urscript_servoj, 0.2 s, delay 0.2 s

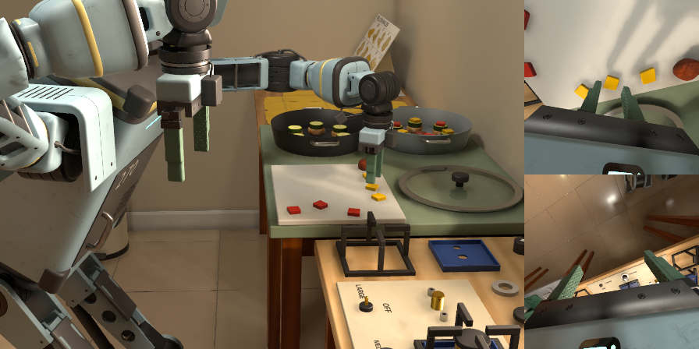R joints 28 118 33 116 -50 102 -140, 339 -365 310, 0 0 -100, 0 100 0, 110. L joints 113 45 -83 85 86 -93 25, 578 288 49, 0 0 -100, 27 96 0, 36. Torso joints 382. Base. Camera 606 -1213 629, -18 91 -36, 98 19 0
servoj([0.4901, 2.0664, 0.5765, 2.0322, -0.8646, 1.7808, -2.4501]) # right
rq_move(0) # right
servoj([1.9791, 0.7775, -1.4438, 1.4906, 1.4992, -1.6289, 0.4357]) # left
rq_move(171) # left
set_torso([0.382])
set_base([0.000, 0.000, 0.0000])

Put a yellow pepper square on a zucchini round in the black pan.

servoj([0.4907, 2.0671, 0.5773, 2.0311, -0.8640, 1.7811, -2.4505]) # right
servoj([1.9693, 0.7814, -1.4450, 1.4969, 1.4931, -1.6185, 0.4111]) # left
set_base([0.000, 0.000, 0.0002])
